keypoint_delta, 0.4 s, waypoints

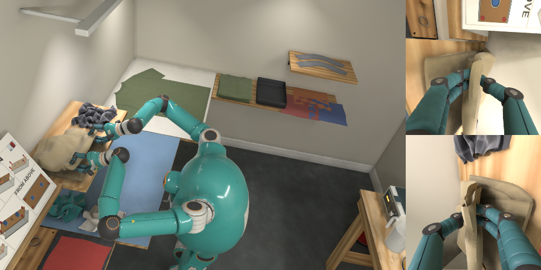R -379 1140 1261, -87 47 12, 47 88 -7, 3, tips 0 -15 144, 12 6 145, -12 6 145. L -406 1132 1060, -87 47 13, -47 -88 7, 3, tips 0 14 144, 12 -6 145, -12 -7 145. Base. Camera 2351, 8 64 76, 99 -13 0

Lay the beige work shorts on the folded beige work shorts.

R509502498504508502500500502t500518491i500487494m500485493 L509505499503506499499498500t500482491i500515493m500514493
